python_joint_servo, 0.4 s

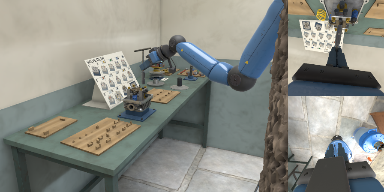R joints 53 -1 111 0 -110 1, 284 -488 96, 0 0 -100, -81 -58 0, 16. L joints -5 19 96 -9 -58 10, 723 187 254, 84 6 -54, -7 100 0, 7. Torso joints 724. Base. Camera -104 1084 484, 65 -70 -30, -74 -68 0
right.servo_j([0.930, -0.019, 1.943, 0.001, -1.927, 0.018])
right.gripper.move(0.016)
left.servo_j([-0.091, 0.333, 1.668, -0.158, -1.017, 0.172])
left.gripper.move(0.007)
torso.move(0.724)
base.move(0.000, 0.000, 0.000)

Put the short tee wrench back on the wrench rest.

right.gripper.move(0.015)
left.servo_j([-0.099, 0.367, 1.728, -0.299, -1.264, 0.348])
left.gripper.move(0.000)
